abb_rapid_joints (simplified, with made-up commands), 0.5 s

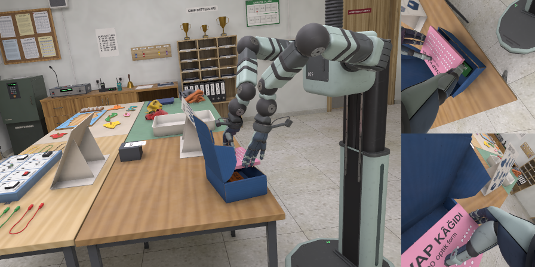R joints 106 -12 37 81 63 -21 88, 487 -85 916, 6 20 -98, -1 -98 -20, 81, tips 13 -11 103, 18 89 104, 3 90 105, -10 90 102. L joints 108 19 48 109 47 9 -90, 451 138 927, 16 57 -81, -21 82 54, 26, tips 47 -87 62, 23 -122 79, 2 -129 85, -15 -121 82. Torso joints 833. Base. Camera 920 1096 1355, -25 -93 -27, -95 28 -10
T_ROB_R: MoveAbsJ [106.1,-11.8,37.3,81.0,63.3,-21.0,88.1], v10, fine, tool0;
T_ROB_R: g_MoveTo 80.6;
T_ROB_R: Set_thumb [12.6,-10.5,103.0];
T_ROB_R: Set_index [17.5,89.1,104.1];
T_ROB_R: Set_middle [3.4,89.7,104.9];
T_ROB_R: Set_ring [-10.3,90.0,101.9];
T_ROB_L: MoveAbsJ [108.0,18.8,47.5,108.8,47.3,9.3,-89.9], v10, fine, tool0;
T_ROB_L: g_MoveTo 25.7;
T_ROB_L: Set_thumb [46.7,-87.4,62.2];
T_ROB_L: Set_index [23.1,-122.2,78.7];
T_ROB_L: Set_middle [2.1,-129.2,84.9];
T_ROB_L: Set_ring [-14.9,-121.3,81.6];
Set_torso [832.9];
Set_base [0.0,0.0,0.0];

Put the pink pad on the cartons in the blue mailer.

T_ROB_R: MoveAbsJ [96.1,-15.8,31.5,67.2,59.5,-21.5,84.3], v150, fine, tool0;
T_ROB_R: g_MoveTo 72.0;
T_ROB_R: Set_thumb [12.6,-10.9,103.7];
T_ROB_R: Set_index [15.9,73.3,108.1];
T_ROB_R: Set_middle [3.3,80.3,105.5];
T_ROB_R: Set_ring [-10.2,88.5,102.2];
T_ROB_L: MoveAbsJ [100.2,16.6,45.6,99.2,40.4,10.8,-96.3], v150, fine, tool0;
T_ROB_L: g_MoveTo 32.0;
T_ROB_L: Set_thumb [47.7,-87.3,62.5];
T_ROB_L: Set_index [22.2,-120.2,81.5];
T_ROB_L: Set_middle [3.4,-144.0,58.2];
T_ROB_L: Set_ring [-15.0,-121.4,81.4];
Set_base [-0.1,0.1,0.0];
